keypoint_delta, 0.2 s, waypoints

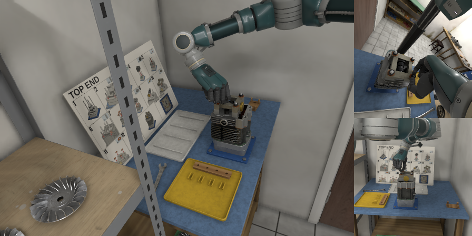R 89 443 707, 5 100 -3, 69 -6 -72, 2, tips 17 34 106, 19 57 107, 7 44 71, -10 40 64, -21 39 57. Base. Camera 1443, -6 57 82, 99 10 0

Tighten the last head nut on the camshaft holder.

R503501504508500497474500494t501507497i501494497m500500495r500500495l501501497 B500500500
